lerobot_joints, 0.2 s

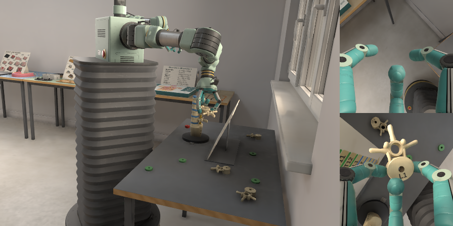R joints 89 75 -109 131 119 -122 -41, 280 -430 224, -22 -33 -92, -79 62 -3, 37, tips 0 -25 136, 27 19 149, 18 -11 95. L joints 121 60 -109 123 100 -95 -144, 526 327 436, 57 15 -81, 49 -85 19, 48, tips 0 32 139, 38 -22 146, 18 11 95. Torso joints 446. Base. Camera -434 -1434 523, 46 85 -25, 89 -46 5
{"right_j1.pos": 89.4, "right_j2.pos": 74.8, "right_j3.pos": -109.5, "right_j4.pos": 131.1, "right_j5.pos": 119.1, "right_j6.pos": -122.0, "right_j7.pos": -41.4, "right_grip.pos": 26, "right_thumb_x.pos": 0.0, "right_thumb_y.pos": -25.0, "right_thumb_z.pos": 135.6, "right_index_x.pos": 27.2, "right_index_y.pos": 19.0, "right_index_z.pos": 148.6, "right_middle_x.pos": 17.8, "right_middle_y.pos": -10.8, "right_middle_z.pos": 95.1, "left_j1.pos": 120.6, "left_j2.pos": 60.2, "left_j3.pos": -109.4, "left_j4.pos": 123.0, "left_j5.pos": 99.6, "left_j6.pos": -95.2, "left_j7.pos": -143.9, "left_grip.pos": 34, "left_thumb_x.pos": 0.0, "left_thumb_y.pos": 32.2, "left_thumb_z.pos": 139.1, "left_index_x.pos": 37.8, "left_index_y.pos": -21.7, "left_index_z.pos": 146.3, "left_middle_x.pos": 17.6, "left_middle_y.pos": 10.6, "left_middle_z.pos": 95.4, "t1.pos": 446.3, "forward.pos": 0.0, "left.pos": 0.0, "turn_left.pos": 0.0}

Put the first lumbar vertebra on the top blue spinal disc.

{"right_j1.pos": 98.6, "right_j2.pos": 64.1, "right_j3.pos": -110.2, "right_j4.pos": 134.9, "right_j5.pos": 132.9, "right_j6.pos": -128.0, "right_j7.pos": -32.1, "right_grip.pos": 15, "right_thumb_x.pos": 0.0, "right_thumb_y.pos": -20.7, "right_thumb_z.pos": 133.6, "right_index_x.pos": 19.6, "right_index_y.pos": 10.5, "right_index_z.pos": 146.1, "right_middle_x.pos": 17.9, "right_middle_y.pos": -10.9, "right_middle_z.pos": 95.1, "left_j1.pos": 120.6, "left_j2.pos": 60.3, "left_j3.pos": -109.4, "left_j4.pos": 123.1, "left_j5.pos": 99.6, "left_j6.pos": -95.2, "left_j7.pos": -144.0, "left_grip.pos": 34, "left_thumb_x.pos": 0.0, "left_thumb_y.pos": 32.1, "left_thumb_z.pos": 139.1, "left_index_x.pos": 37.9, "left_index_y.pos": -21.9, "left_index_z.pos": 146.2, "left_middle_x.pos": 17.5, "left_middle_y.pos": 10.6, "left_middle_z.pos": 95.4, "t1.pos": 446.3, "forward.pos": 0.0, "left.pos": 0.1, "turn_left.pos": 0.0}
